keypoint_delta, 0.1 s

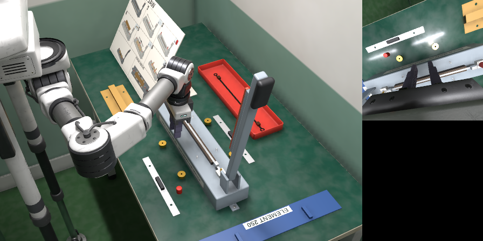R -48 937 951, -9 100 -2, -33 -1 94, 28. Base. Camera 1055, -2 69 73, 100 3 0

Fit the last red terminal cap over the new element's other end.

R504500451515499496484500478
